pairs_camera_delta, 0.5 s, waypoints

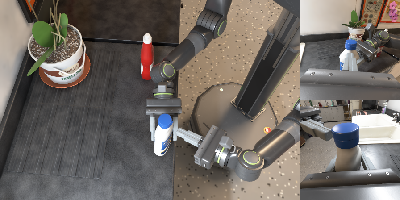R 45 117 984, 1 99 -16, -100 1 -1, 58. L 92 97 918, -83 -37 42, 54 -73 42, 0. Camera 1037, 0 -50 -87

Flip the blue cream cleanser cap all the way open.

R: position x=+0 y=+3 z=+6 rotation rx=+0.1 ry=+0.1 rz=-0.2 grip=-10 | L: position x=-20 y=-17 z=+7 rotation rx=+0.1 ry=-3.2 rz=-5.7 grip=+1
